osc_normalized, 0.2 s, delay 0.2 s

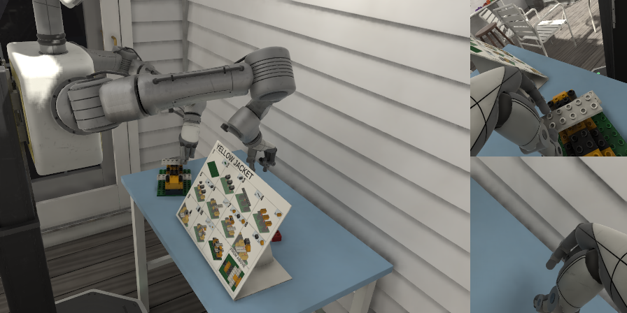R 629 -135 904, 0 0 -100, 98 18 0, 26, tips 14 21 134, 16 80 135, 7 47 80, -11 44 71. L 467 139 846, -15 7 -99, 42 91 0, 13, tips 16 -30 122, 18 -71 123, 7 -48 69, -11 -46 61. Base. Camera -99 -1097 1572, 49 74 -46, 85 -52 6

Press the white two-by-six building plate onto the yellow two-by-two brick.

[0.000, 0.000, 0.000, 0.000, 0.000, 0.000, 0.50, 0.000, 0.000, 0.000, 0.000, 0.000, 0.000, 0.000, 0.000, 0.000, 0.000, 0.000, 0.000, -0.003, 0.005, -0.076, -0.012, 0.016, 0.028, 1.00, 0.000, 0.000, 0.000, 0.000, 0.000, 0.000, 0.000, 0.000, 0.000, 0.000, 0.000, 0.000, 0.000, 0.000, 0.000]
